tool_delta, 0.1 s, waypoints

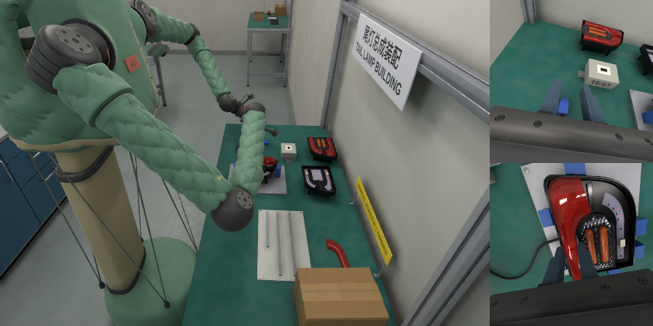R 42 725 1053, 0 100 -1, -4 -1 -100, 21. L 95 701 1303, 84 53 -4, -5 0 -100, 30. Base. Camera 1616, 0 58 81, 100 0 0

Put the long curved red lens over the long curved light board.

R499501508501499500479 L500501500 B500500500
